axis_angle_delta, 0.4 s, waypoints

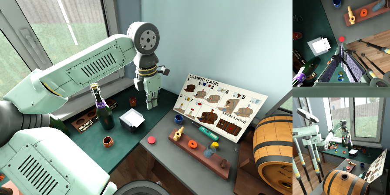R 555 -65 298, 6 -14 -99, -92 -38 0, 0. Base. Head -6 38. Camera 242 -9 579, 78 -8 -61, -11 -99 0

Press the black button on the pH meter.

position: -0.7 -10.2 -8.3; rotation: 0.34 0.07 -0.94 26.0; gripper: 0.0
head: -0.1 -0.1
